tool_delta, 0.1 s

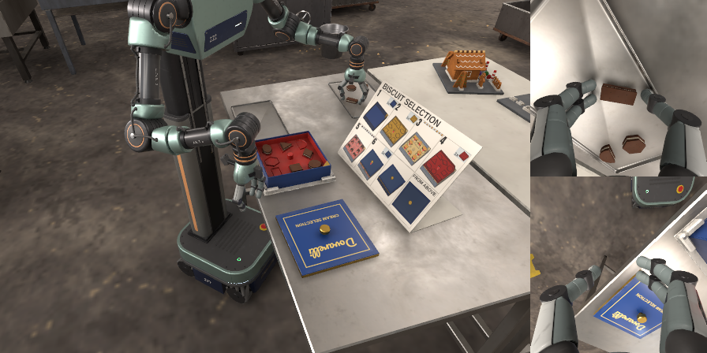R -72 719 740, 0 100 0, 51 0 86, 50, tips 0 -34 145, 12 33 146, -12 33 146. L 358 801 1452, 0 100 -1, -90 0 45, 62, tips 0 40 146, 12 -39 146, -12 -39 146. Base. Camera 822, -2 65 76, 100 4 0

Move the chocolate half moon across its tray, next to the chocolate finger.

R500500500500500500499t500500500i500500500m500500500 L499500483500499496501t500500500i500500500m500500500 B500500500
